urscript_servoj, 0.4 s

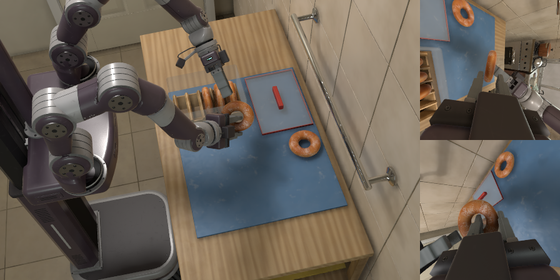R joints 0 4 58 96 128 37 -95, 501 -80 184, 63 48 -61, -17 -69 -71, 36. L joints -4 31 3 114 -97 -45 111, 489 -1 249, 25 -72 -65, -17 -69 70, 31. Torso joints 735. Base. Camera 365 -935 1392, 3 56 -83, 98 -17 -8
servoj([-0.0086, 0.0640, 1.0203, 1.6820, 2.2338, 0.6423, -1.6614]) # right
rq_move(157) # right
servoj([-0.0760, 0.5452, 0.0544, 1.9820, -1.6941, -0.7849, 1.9327]) # left
rq_move(172) # left
set_torso([0.735])
set_base([0.000, 0.000, 0.0000])

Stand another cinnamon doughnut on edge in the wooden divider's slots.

servoj([-0.0077, 0.0662, 1.0193, 1.6805, 2.2319, 0.6426, -1.6599]) # right
rq_move(163) # right
servoj([-0.1030, 0.5848, 0.0674, 1.9518, -1.6436, -0.7797, 1.9032]) # left
rq_move(158) # left
set_base([0.000, 0.000, -0.0003])
